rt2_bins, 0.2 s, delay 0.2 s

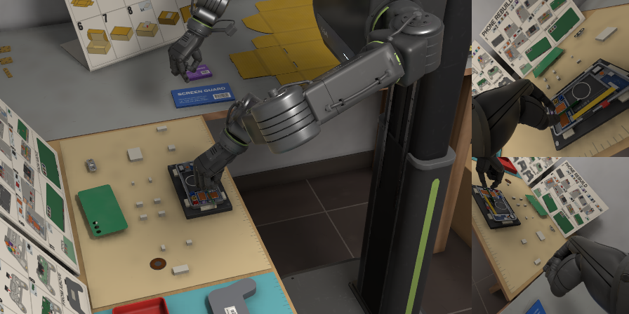R 390 -269 127, 0 0 -100, 93 37 0, 0, tips 18 37 68, 15 40 104, 6 36 63, -9 34 55, -19 33 50. L 429 54 49, 0 0 -100, -100 -4 0, 2, tips 12 -28 105, 13 -50 105, 5 -36 63, -8 -34 55, -17 -33 50. Base. Camera 749 1248 1084, -24 -75 -61, -95 31 0

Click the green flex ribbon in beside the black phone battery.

0 128 128 128 128 128 128 255 128 128 128 128 128 128 128 128 128 128 128 128 128 128 128 128 127 124 128 128 138 249 128 128 128 128 128 128 128 128 128 128 128 128 128 128 128 128 128 128
